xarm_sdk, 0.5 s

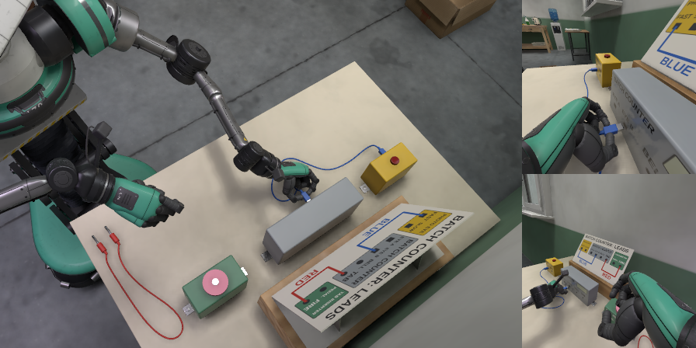R 519 60 293, 14 52 -84, 96 14 25, 13, tips 17 27 106, 17 67 108, 6 43 74, -10 40 66, -21 39 60. L 681 372 31, 62 -12 -78, -21 -98 -2, 3, tips 17 -34 106, 18 -59 108, 6 -45 62, -10 -43 55, -22 -42 50. Base. Camera 842 -117 1202, -23 35 -91, 73 68 8
right.set_servo_cartesian([519.1, 60.1, 293.1, 163.7, -28.7, 106.6])
right.set_gripper_position(116)
right.move_thumb(17.2, 27.1, 106.5)
right.move_index(17.2, 67.0, 107.8)
right.move_middle(6.3, 43.4, 73.9)
right.move_ring(-9.7, 39.9, 65.7)
right.move_little(-21.0, 38.7, 59.8)
left.set_servo_cartesian([681.1, 372.0, 30.8, -178.7, -39.0, -13.0])
left.set_gripper_position(31)
left.move_thumb(17.3, -33.6, 106.4)
left.move_index(18.1, -59.3, 108.2)
left.move_middle(6.4, -44.9, 62.1)
left.move_ring(-10.2, -43.1, 55.4)
left.move_little(-22.0, -42.3, 50.3)
base.move(0.0, 0.0, 0.0)

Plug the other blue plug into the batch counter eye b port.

right.set_servo_cartesian([518.6, 60.5, 293.3, 163.7, -28.7, 106.6])
right.move_thumb(16.9, 27.2, 106.5)
right.move_index(17.2, 66.2, 107.6)
right.move_ring(-9.8, 39.9, 65.8)
right.move_little(-21.0, 38.9, 59.2)
left.set_servo_cartesian([686.1, 371.4, 30.0, -180.1, -38.7, -12.0])
left.set_gripper_position(0)
left.move_thumb(18.0, -41.8, 102.6)
left.move_index(20.3, -50.1, 103.4)
left.move_middle(6.4, -44.9, 62.0)
left.move_ring(-10.7, -42.7, 55.7)
left.move_little(-21.6, -42.3, 50.3)
